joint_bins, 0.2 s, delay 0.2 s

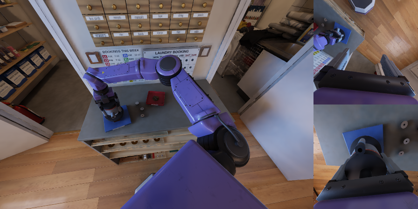R joints 107 18 64 70 86 92 36, 592 -89 134, 0 0 -100, -30 -96 0, 85. L joints 152 -1 14 47 44 -133 61, 540 171 483, 0 0 -100, 0 100 0, 94. Torso joints 778. Base. Head -40 50. Camera 110 -49 629, 49 -41 -77, -64 -77 0

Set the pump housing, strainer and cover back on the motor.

122 128 127 127 127 122 131 202 128 128 128 127 128 128 128 255 128 128 128 128 128 128
